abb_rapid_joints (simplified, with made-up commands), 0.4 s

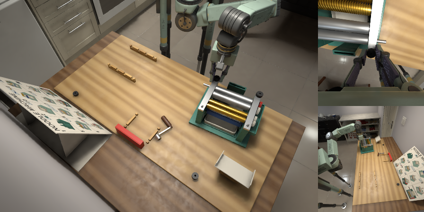R joints -77 109 65 107 63 106 -23, 620 132 160, 0 0 -100, -27 -96 0, 23. Torso joints 587. Base. Camera 1196 -12 795, -54 -9 -83, -12 99 -3
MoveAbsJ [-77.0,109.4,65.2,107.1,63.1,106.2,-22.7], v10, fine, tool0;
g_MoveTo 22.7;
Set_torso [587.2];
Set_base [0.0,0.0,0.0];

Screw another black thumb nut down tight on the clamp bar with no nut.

MoveAbsJ [-76.6,108.8,64.9,107.1,63.6,106.9,32.5], v10, fine, tool0;
g_MoveTo 12.9;
Set_torso [588.2];
Set_base [-0.1,0.0,0.0];
